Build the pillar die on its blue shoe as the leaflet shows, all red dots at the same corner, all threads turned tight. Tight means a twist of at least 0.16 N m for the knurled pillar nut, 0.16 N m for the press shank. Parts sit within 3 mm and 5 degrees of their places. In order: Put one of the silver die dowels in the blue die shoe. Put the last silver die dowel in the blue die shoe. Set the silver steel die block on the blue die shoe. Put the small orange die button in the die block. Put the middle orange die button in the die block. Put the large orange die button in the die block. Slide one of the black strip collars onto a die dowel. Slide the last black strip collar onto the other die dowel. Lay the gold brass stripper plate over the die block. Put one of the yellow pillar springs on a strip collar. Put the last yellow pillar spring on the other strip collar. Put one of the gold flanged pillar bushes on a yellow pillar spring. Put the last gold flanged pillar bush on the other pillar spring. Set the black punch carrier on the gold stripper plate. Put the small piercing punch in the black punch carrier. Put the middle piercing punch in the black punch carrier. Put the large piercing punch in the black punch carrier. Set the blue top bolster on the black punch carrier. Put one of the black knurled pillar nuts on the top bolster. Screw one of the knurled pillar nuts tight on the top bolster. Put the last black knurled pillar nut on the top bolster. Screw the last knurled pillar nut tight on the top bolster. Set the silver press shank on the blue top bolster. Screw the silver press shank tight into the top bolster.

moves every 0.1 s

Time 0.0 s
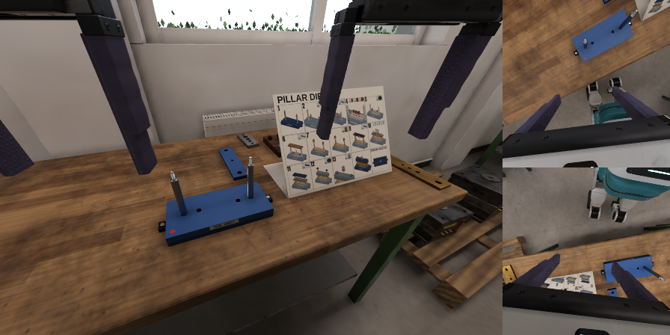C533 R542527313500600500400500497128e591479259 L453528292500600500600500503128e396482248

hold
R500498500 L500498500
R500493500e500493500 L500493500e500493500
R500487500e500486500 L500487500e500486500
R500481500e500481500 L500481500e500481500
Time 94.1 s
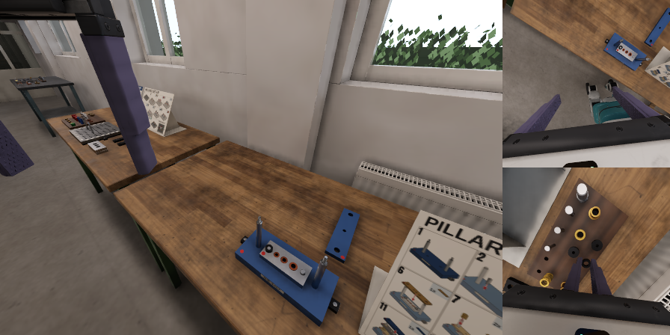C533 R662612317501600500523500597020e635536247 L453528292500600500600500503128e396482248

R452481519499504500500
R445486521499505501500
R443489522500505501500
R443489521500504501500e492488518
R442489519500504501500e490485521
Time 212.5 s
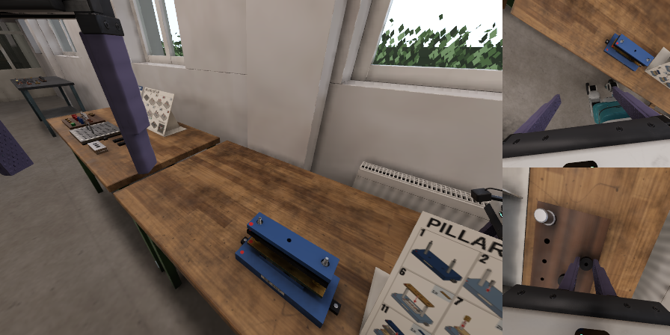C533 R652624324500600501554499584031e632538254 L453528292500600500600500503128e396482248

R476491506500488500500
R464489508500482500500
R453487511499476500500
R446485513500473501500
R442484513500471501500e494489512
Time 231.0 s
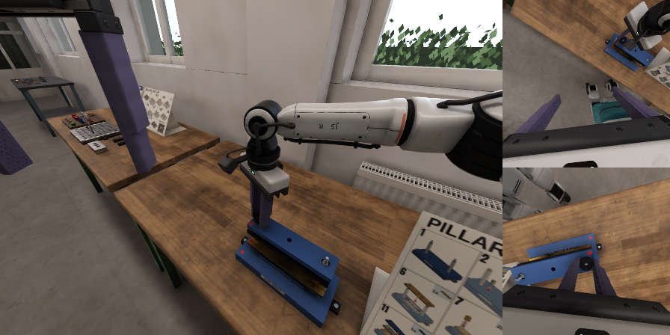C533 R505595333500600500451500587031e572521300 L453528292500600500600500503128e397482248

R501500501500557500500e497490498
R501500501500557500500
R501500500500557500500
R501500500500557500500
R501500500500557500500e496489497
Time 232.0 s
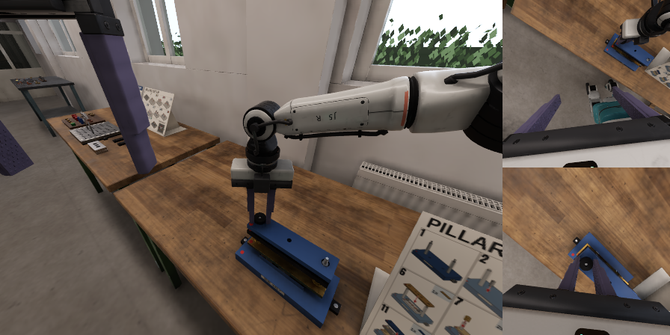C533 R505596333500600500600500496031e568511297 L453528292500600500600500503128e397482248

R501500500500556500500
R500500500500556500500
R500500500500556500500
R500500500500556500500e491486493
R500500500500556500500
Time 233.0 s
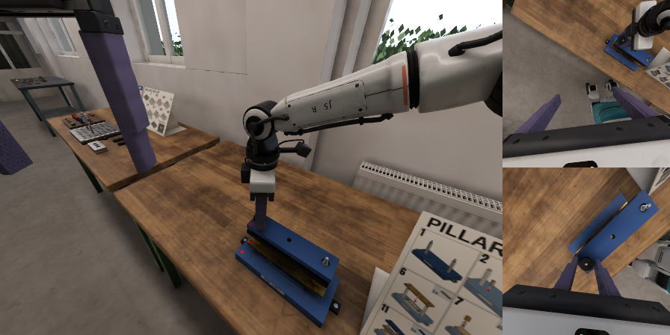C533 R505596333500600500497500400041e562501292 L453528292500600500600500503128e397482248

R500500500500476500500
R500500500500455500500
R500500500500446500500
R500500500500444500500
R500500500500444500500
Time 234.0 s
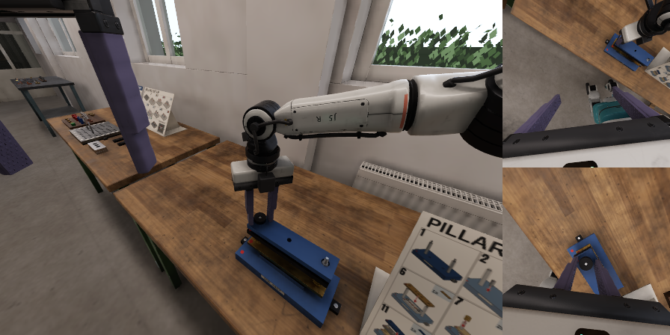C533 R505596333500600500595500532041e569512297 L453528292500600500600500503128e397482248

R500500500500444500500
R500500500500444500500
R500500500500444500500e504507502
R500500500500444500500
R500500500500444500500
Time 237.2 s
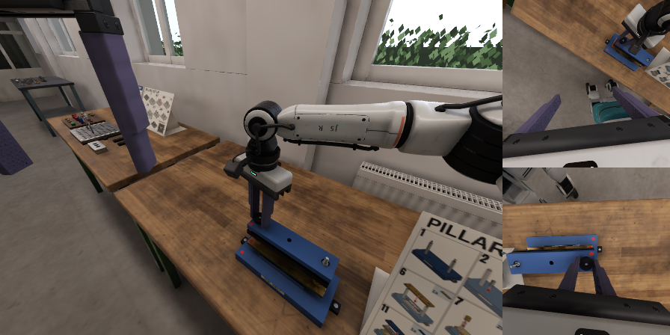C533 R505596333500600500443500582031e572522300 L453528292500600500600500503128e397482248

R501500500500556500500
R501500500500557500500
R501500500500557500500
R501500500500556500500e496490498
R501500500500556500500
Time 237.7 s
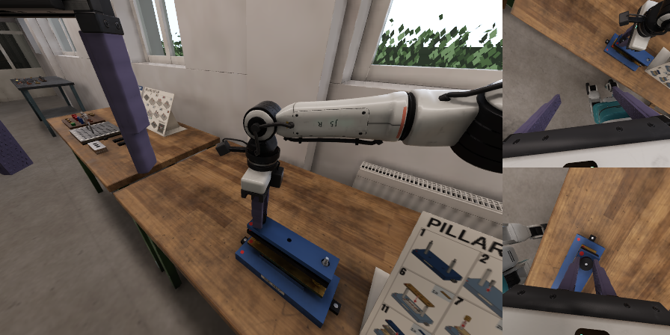C533 R505596333500600500543500590031e571518299 L453528292500600500600500503128e397482248

R501500500500556500500
R501500500500556500500
R501500500500556500500e496488496
R501500500500556500500
R501500500500556500500
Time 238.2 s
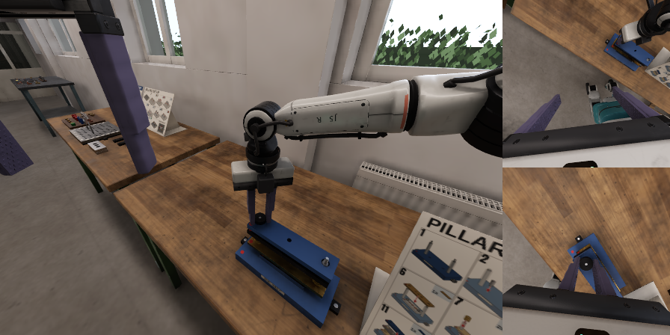C533 R505596333500600500599500517031e569512297 L453528292500600500600500503128e397482248

R501500500500556500500
R501500500500556500500
R501500500500556500500
R501500500500556500500e492486494
R501500500500556500500
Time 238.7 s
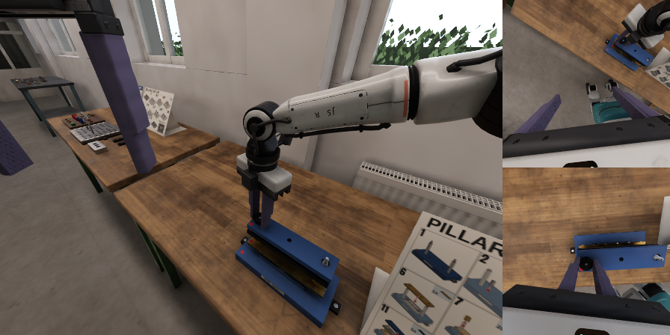C533 R505596333500600500555500416031e566506295 L453528292500600500600500503128e397482248

R501500500500556500500
R501500500500552500510
R501500500500533500500
hold
R500500500500502500500
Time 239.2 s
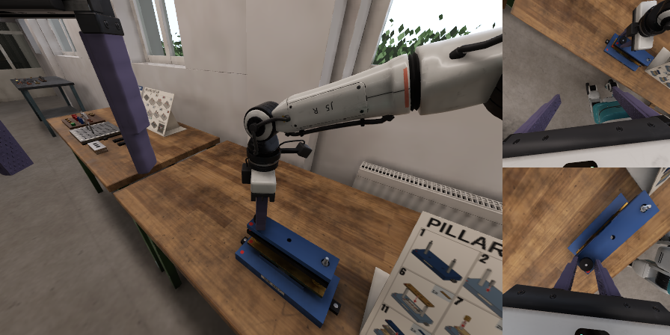C533 R505596333500600500497500400041e563502293 L453528292500600500600500503128e396482248

R499500500500496500500
R499500500500476500500
R500500500500454500500
R501501500500445500500
R500501500500444500500
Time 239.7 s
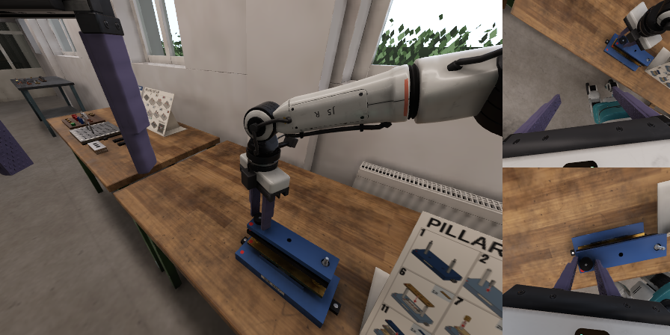C533 R505596333500600500551500414041e566506295 L453528292500600500600500503128e396482248

R500500500501443500500
R500500500501443500500
R500500500500444500500e503509504
R500500500500443500500
R500500500500443500500
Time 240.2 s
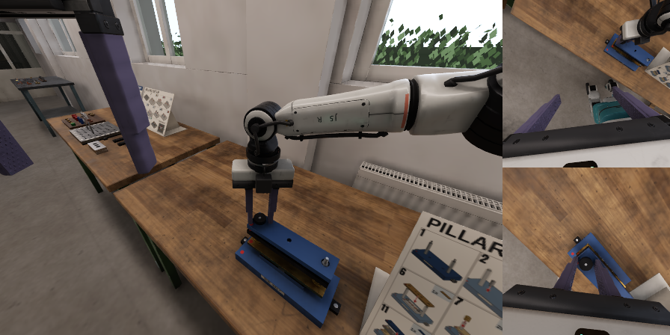C533 R505596333500600500600500504041e569512297 L453528292500600500600500503128e396482248

R500500500500444500500
R500500500500444500500
R500500500500443500500
R500500500500443500500e502507502
R500500500500443500500
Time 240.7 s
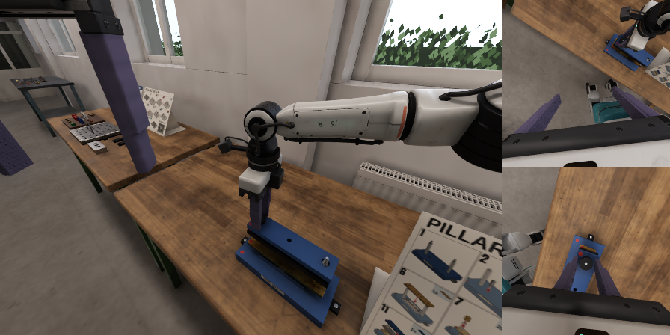C533 R505596333500600500545500589041e571517299 L453528292500600500600500503128e396482248

R500500500500443500500
R500501500500444500500
R500501501500444500500
R500500500500443500500e501505501
R500500500500443500500
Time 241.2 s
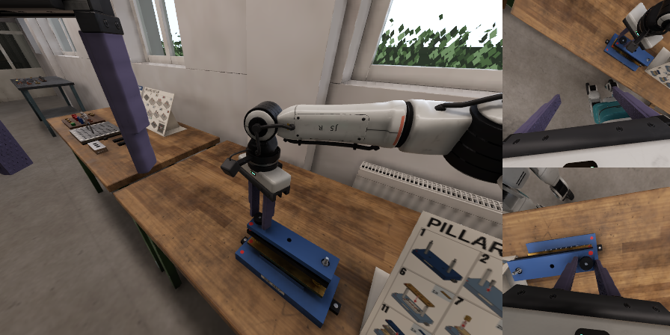C533 R505596333500600500434500576041e572522300 L453528292500600500600500503128e397482248

R500499500500443500500
R500500500500444500500
R500501500500448500460
R500500499500467500500
R500500500500488500500
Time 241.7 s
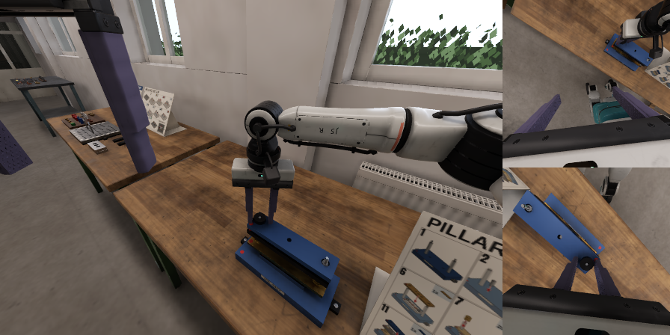C533 R505596333500600500400500503041e573525300 L453528292500600500600500503128e397482248

hold
hold
hold
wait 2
R501500500500525499500e498493499
R501500500500549499500
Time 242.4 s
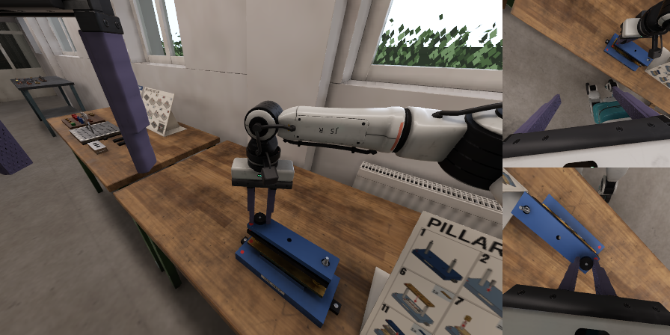C533 R505596333499600500400499507031e573524300 L453528292500600500600500503128e397482248

R500500500500558500500
R500500500500559500500
R500500500500559500500
R500500500500558500500e497490498
R500500500500558500500
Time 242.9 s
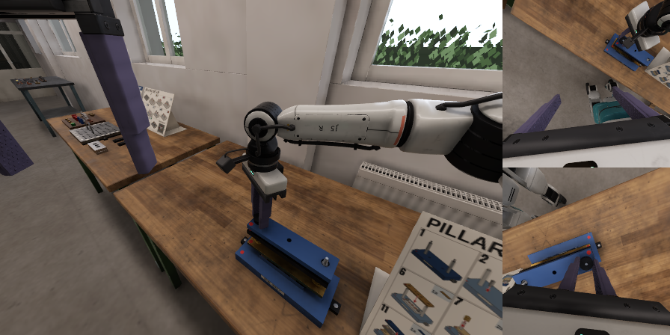C533 R505596333500600500460500592031e572521300 L453528292500600500600500503128e396482248

R500500500500559500500
R500500500500559500500
R500500500500559500500
R500500501500559500500e496490497
R500500501500559500500
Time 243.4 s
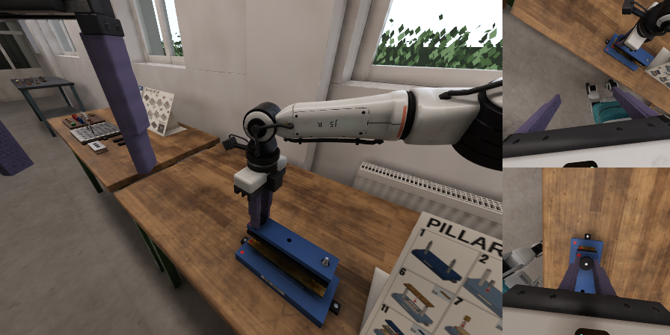C533 R505596333500600500573500569031e570516298 L453528292500600500600500503128e396482248

R500500501500559501500
R500500501500557501500e496488496
R500500501500545500500
R500500501500533500500
R501500501500527500500
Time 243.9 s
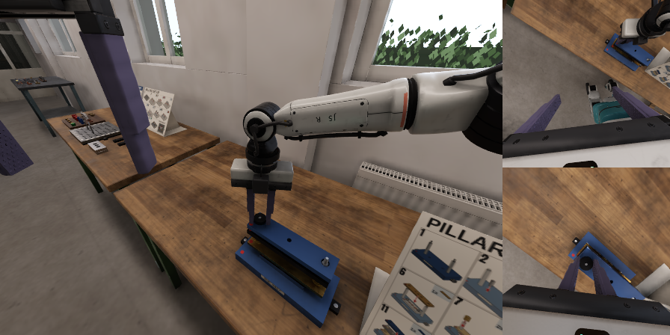C533 R505596333500600500599500485031e568511297 L453528292500600500600500503128e397482248

R501500501500526500500
R501500500500526500500
R500500499500524500500
R500500499500515500500
R500500499500506500500
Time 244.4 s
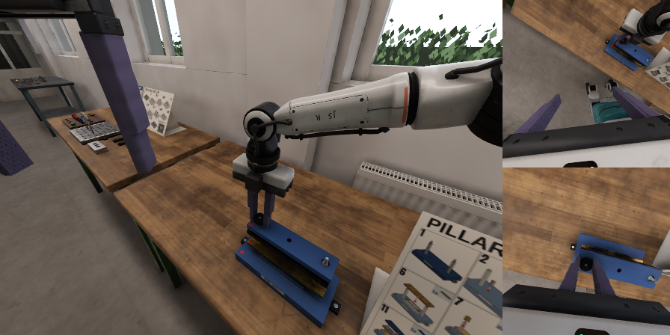C533 R505596333500600500584500446029e567509296 L453528292500600500600500503128e396482248

hold
hold
R500500499500507500500
R500500499500512500500
R500500499500514500500
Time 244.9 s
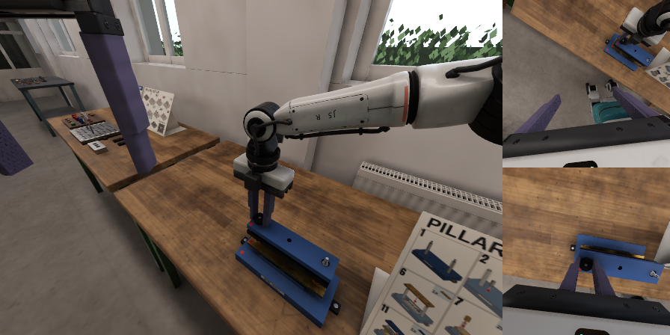C533 R505596333500600500579500439029e567508296 L453528292500600500600500503128e396482248

R500500499500514500500
R500500500500509500500
R500500500
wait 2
R500500500500502500511
hold
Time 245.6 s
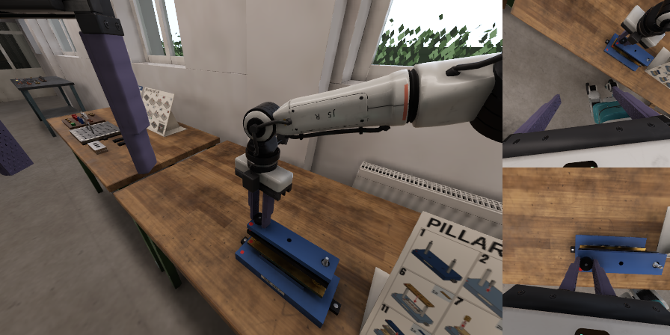C533 R505596333500600500571500430029e567508295 L453528292500600500600500503128e396482248

hold
hold
hold
hold
R501495500
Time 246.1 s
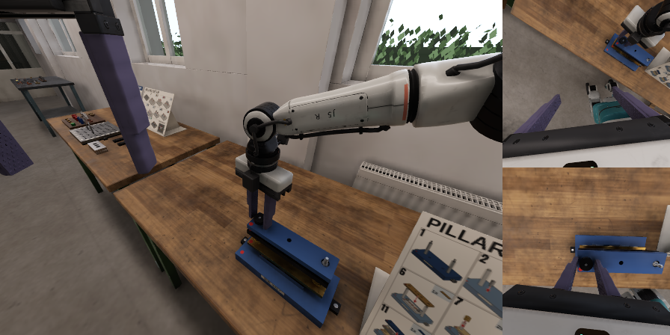C533 R505596333500600500570500429040e567508295 L453528292500600500600500503128e396482248

R504487500
R511482500
R520482500
R533488499
R546495500
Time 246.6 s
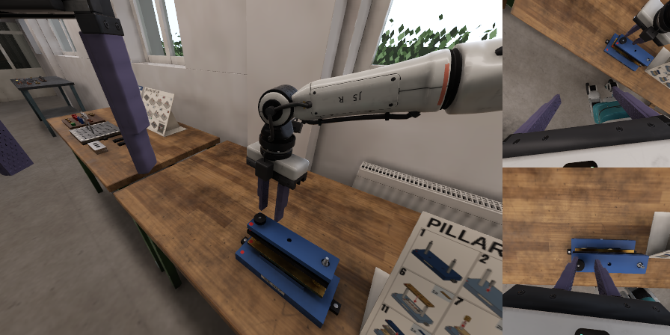C533 R514589333500600501570500429040e575504292 L453528292500600500600500503128e397482248

R556501500
R560504499500499500500e544501482
R561506499
R561506499499499499500
R561507498499499499500e542516480
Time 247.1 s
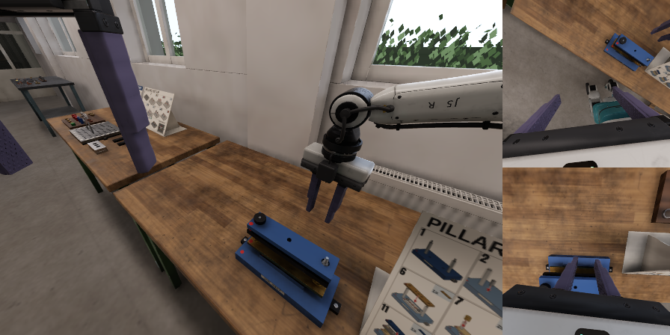C533 R546590333499600500571501430040e600506282 L453528292500600500600500503128e397482248

R561507497e542520477
R561507495e541525475
R561507493500499499500e537525473
R561507492
R560506491
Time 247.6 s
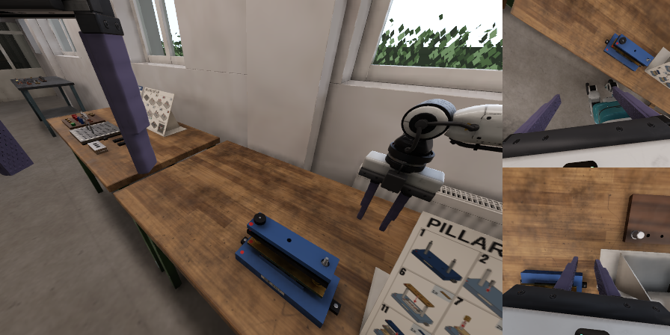C533 R576594330499600500572501431040e621518267 L453528292500600500600500503128e396482248

R560506489500499499500e525523469
R560507487
R560507485
R559506484
R558506483500499499500
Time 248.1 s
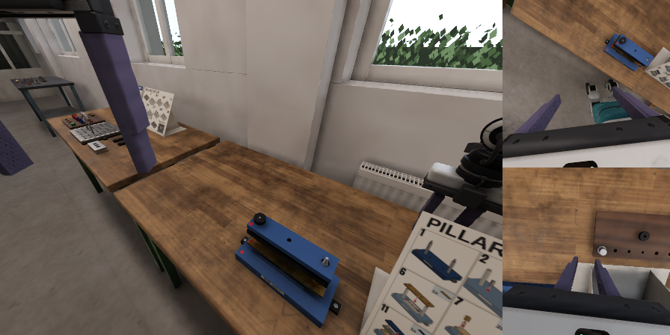C533 R612598322500600500573501432040e633530250 L453528292500600500600500503128e396482248

R557507481
R558507480
R558507481
R555509481499499500500
R551512483
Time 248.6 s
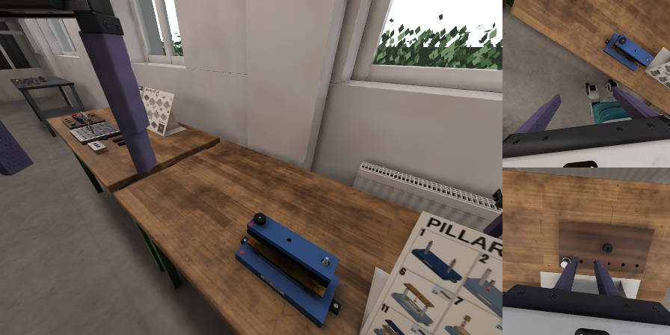C533 R640601313499600501574501432040e637538237 L453528292500600500600500503128e396482248

R542518486
R530523490
R518525494
R507522498
R502517500
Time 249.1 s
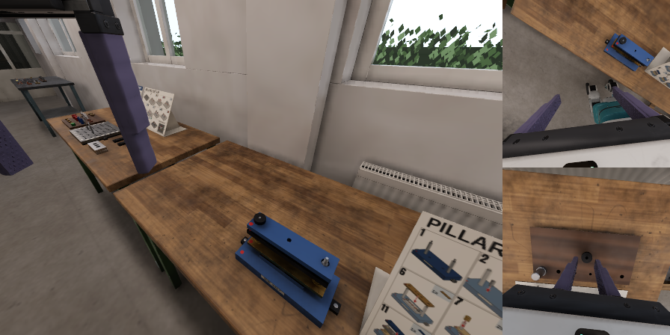C533 R658613307499600500574501433040e637540236 L453528292500600500600500503128e396482248

R500511500
R500506501
hold
hold
hold
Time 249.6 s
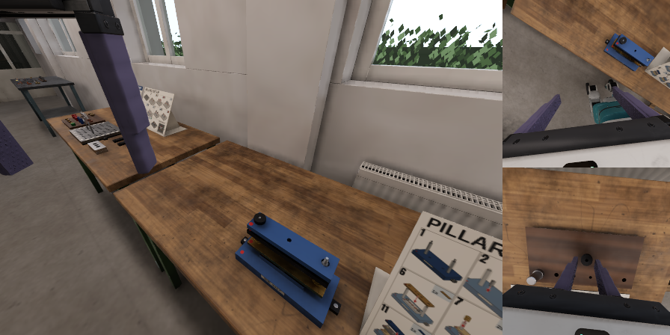C533 R658617307500600500574500433040e637541236 L453528292500600500600500503128e397482248

R500508499
R500516499500500499500
R500519499
R500516500500500500460
R500509500
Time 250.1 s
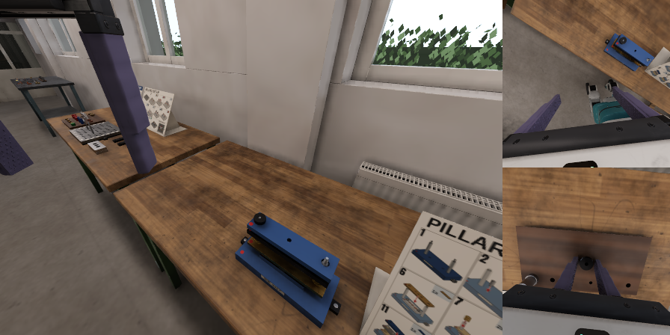C533 R658624307500600499574500433040e637541237 L453528292500600500600500503128e396482248

hold
hold
R500500500
hold
R500499500501499500500
R497492502500497500500
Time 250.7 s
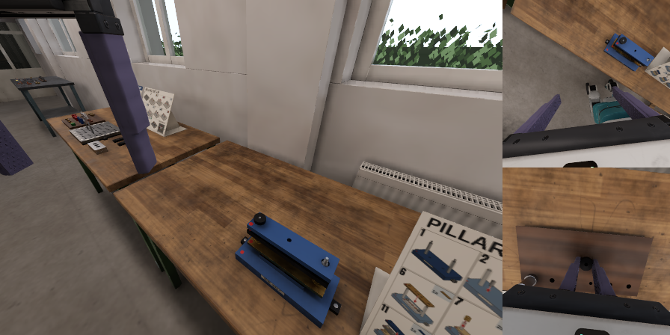C533 R658624307500600500575500433029e637541236 L453528292500600500600500503128e396482248

R493485505500493500500
R483482513500483500500
R473482521500472500500
R464483528500462500500
R460486532500457500500
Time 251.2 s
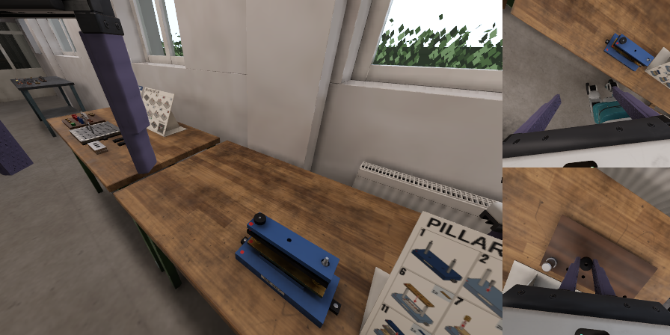C533 R647616316500600500595500469029e636539242 L453528292500600500600500503128e396482248

R457487533500454500500
R457488533500454500500
R456488533500454500500e487488533
R457487532500454500500e485487532
R457487527500454500500e485488528
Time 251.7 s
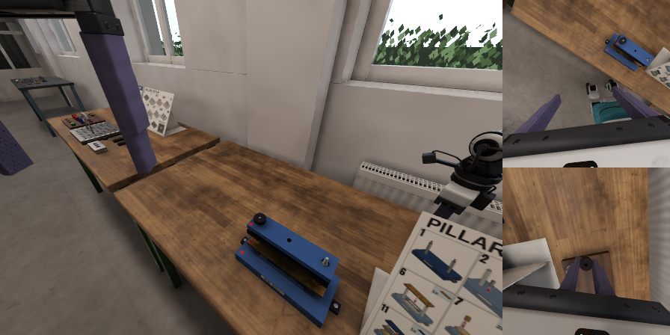C533 R623609334501600500585499553029e629532259 L453528292500600500600500503128e396482248

R457488521500454500500
R457487516500454501500
R457487511500454501500
R457488506500454500500
R457488501500454500500e490492512
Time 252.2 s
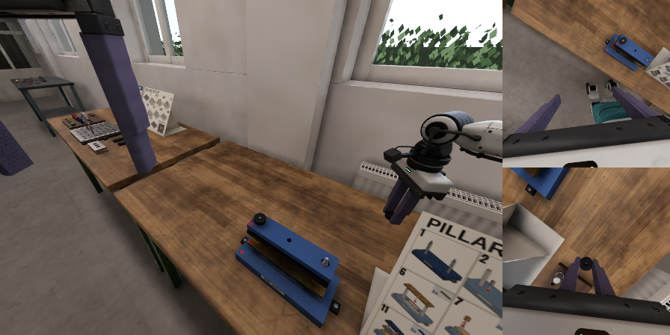C533 R597602341501600500505500600029e622529270 L453528292500600500600500503128e396482248

R457487495500454500500e492491508
R457487490500453500500e494493506
R458488483499453500500e496494503
R458488478499454501500e496494503
R458487473499454501500e497495502
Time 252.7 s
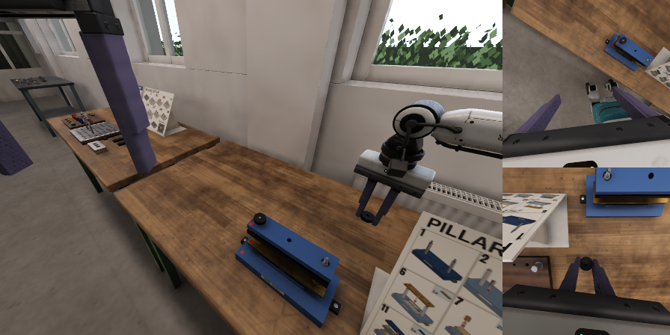C533 R574595333500600501426500567029e619525273 L453528292500600500600500503128e397482248

R458487469499454500500e496494503
R457488467500454500500e495494504
R457488466499454500500e493492506
R458488465499455500500e490491508
R460488466499456500500e488491510
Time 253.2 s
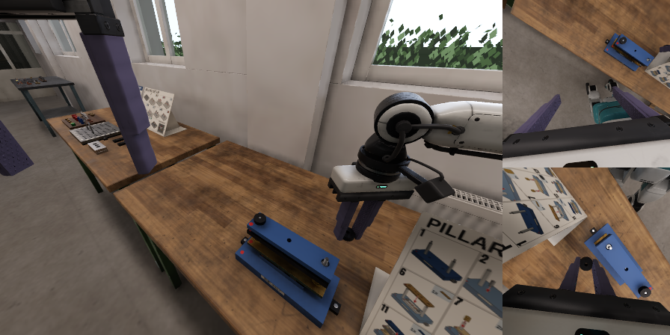C533 R553589316501600501400501494029e616521276 L453528292500600500600500503128e396482248

R465490471499461501500e486493511
R471492477499469501500
R480497484499480501500
R489502491500489500500
R496506497500495500500
